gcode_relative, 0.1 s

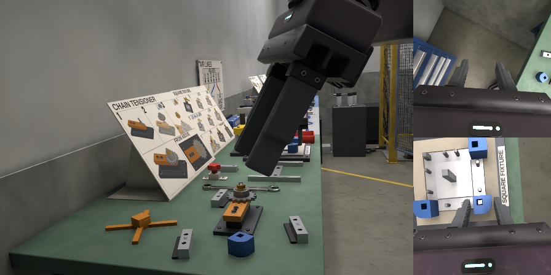R 103 -529 60, -18 -45 -87, -93 37 0, 41. L 412 350 253, 50 0 -87, 0 -100 0, 48. Base. Camera 468 627 319, -5 -98 -18, -99 7 -8

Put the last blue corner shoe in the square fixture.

T1 G91 G1 X7.5 Y7.6 Z14.2 A0.2 B-0.2 C2.5 S41.1
